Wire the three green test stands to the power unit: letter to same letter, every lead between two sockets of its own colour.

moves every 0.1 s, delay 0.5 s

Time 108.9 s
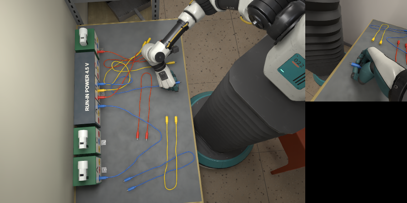C574 R533775354546588508519499402003t518534606i518559608m507543574r490540566l478539559e562698413

R500488499t503523485m500500497r500500497
R500476499t503524484i505478484m500500497r500500497l501500498
R500464499t502520488i504481487m500500497l500500498
R498461500502502500500t502516491i504484490m500500497r500500497l500500498
R491464500505508501500t501512493i503487492m500500497l500500498
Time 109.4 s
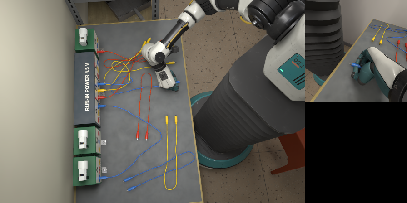C574 R533776354546588508519500402000t518535605i519556606m507544572r490540564l479539558e562698413

R484474500508513500500m500500497r500501497l500501498
R480486501509516500500m500500497r500501497l500501498
R478494502510518499500t501511494i502488493m500500497l500501498
R478498502510519499500m500501498r500501499
R478498502510518499500i501488493l500501499
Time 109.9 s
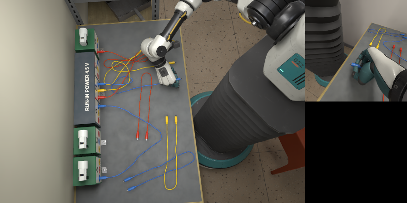C574 R533764354546588509518501402000t518536606i518557608m507544568r490540560l479540555e554684421

R477497502510518499500
R477496501510518499500t504512493r500502499
R477496501510518498500
R477496502510518498500
R476496503509519498500
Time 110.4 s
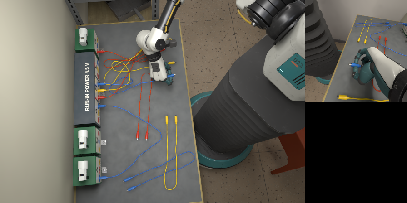C574 R523757355549586510491516402000t517536606i525555607m507544563r490541557l478541551e544668424

R475495504508519499500
R474495504507520499500
R474495505507520499500
R476496505507520499500
R478497507507519500500
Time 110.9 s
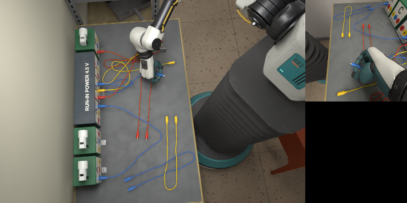C574 R511755357555583507460534415000t518535606i519556608m507545563r490543556l478542551e543668423

R480499508506520500500
R481500509505520500500
R482501509505520499500
R482500509505520499500
R482499510504520499500
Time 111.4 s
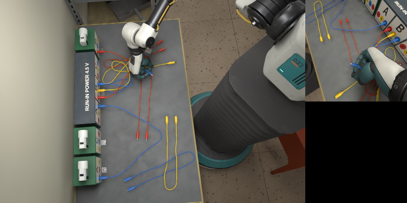C574 R498754360558581498435545438000t518535606i519556608m507545563r490543556l478542551e541668422

R480498511504520500500
R480498512504520500500
R480497511503521501500
R481497511503521501500
R482497511502521501500
